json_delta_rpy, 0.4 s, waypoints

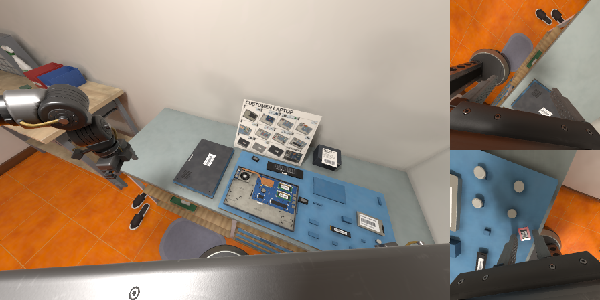R 115 -583 860, 0 1 -100, -100 -10 0, 32. L 440 339 1090, 0 0 -100, 100 0 0, 110. Base. Camera 125 -13 1582, 62 -3 -78, -5 -100 -1

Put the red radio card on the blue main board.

{"right": {"position": {"x": 0.7, "y": -0.6, "z": -10.3}, "rotation": {"roll": -0.1, "pitch": 0.0, "yaw": 0.0}, "grip": 0.25}, "left": {"position": {"x": 0.3, "y": -0.5, "z": 0.1}}}
